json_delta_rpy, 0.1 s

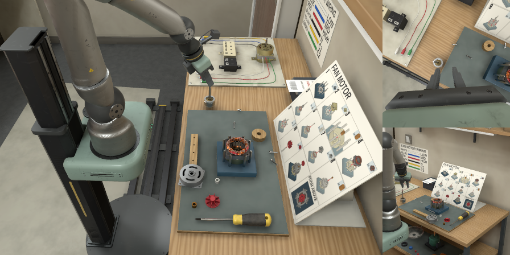R 343 179 165, 34 20 -92, 52 -85 1, 30. Base. Camera 342 -717 802, -5 72 -69, 100 5 -2

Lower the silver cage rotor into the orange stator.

{"arm": {"position": {"x": -1.7, "y": 7.4, "z": -4.1}, "rotation": {"roll": 0.1, "pitch": -0.1, "yaw": 0.8}}}
